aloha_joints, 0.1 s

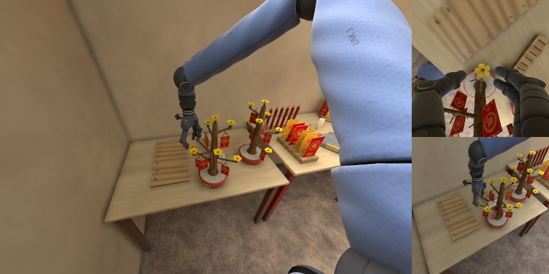R joints 128 17 -134 107 -51 26 -143, 745 -66 238, 0 -1 -100, 74 -68 0, 60, tips 0 -42 176, 15 40 178, -15 40 178. Torso joints 558. Base. Head -12 37. Camera 141 -22 727, 78 -17 -60, -21 -98 0
[2.227, 0.294, -2.335, 1.861, -0.893, 0.450, -2.491, 0.39, 0.000, -0.042, 0.176, 0.015, 0.040, 0.178, -0.015, 0.040, 0.178, 0.558, 0.000, 0.000, 0.000, -0.211, 0.645]

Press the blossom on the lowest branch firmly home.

[2.180, 0.314, -2.302, 1.851, -0.933, 0.415, -2.509, 0.27, 0.000, -0.030, 0.176, 0.015, 0.028, 0.178, -0.015, 0.028, 0.178, 0.556, 0.000, 0.000, 0.000, -0.209, 0.645]
